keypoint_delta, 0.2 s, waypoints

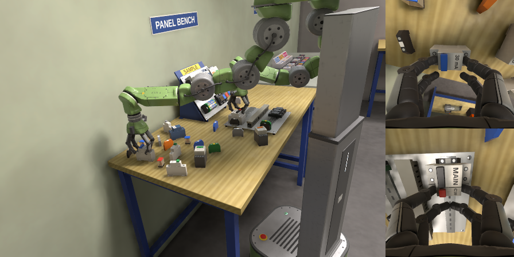R 210 535 1329, -1 100 -1, -83 0 56, 42, tips 18 -30 144, 18 28 145, -18 7 140, -18 -7 140. L -292 549 999, 1 100 -1, 95 -1 -30, 44, tips 18 30 147, 18 -30 147, -18 -30 146, -18 30 146. Base. Camera 614, -4 42 90, 99 10 0

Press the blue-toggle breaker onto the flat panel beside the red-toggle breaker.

R502500497507500498493500506t500495500i500506500m500508501r500492501 L501500498481500505515500495t500501500i500512500m500512500r500488500 B500500500
